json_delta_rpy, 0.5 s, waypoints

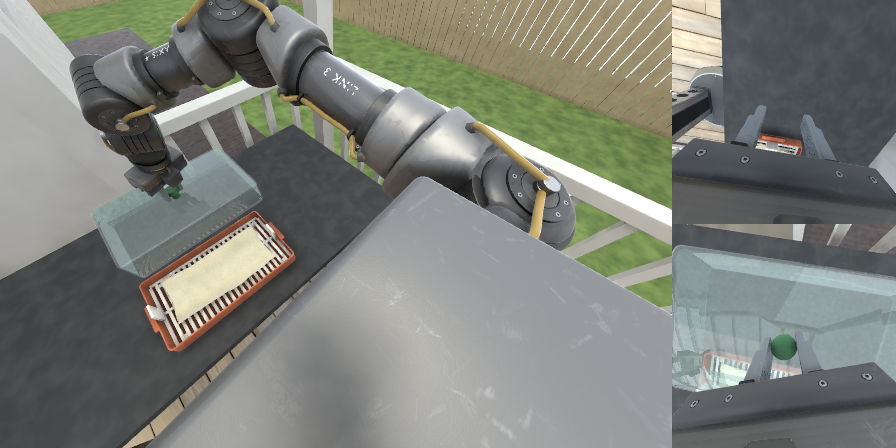R 675 -43 167, 32 11 -94, 34 -94 0, 31. L 500 359 202, 0 0 -100, 100 -7 0, 50. Base. Camera 98 -51 615, 36 -39 -84, -73 -68 0

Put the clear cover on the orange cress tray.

{"right": {"position": {"x": -156.5, "y": 32.7, "z": 0.4}, "rotation": {"roll": 0.1, "pitch": 0.4, "yaw": -0.7}, "grip": 0.00}, "left": {"position": {"x": -0.3, "y": 0.3, "z": 0.1}}}
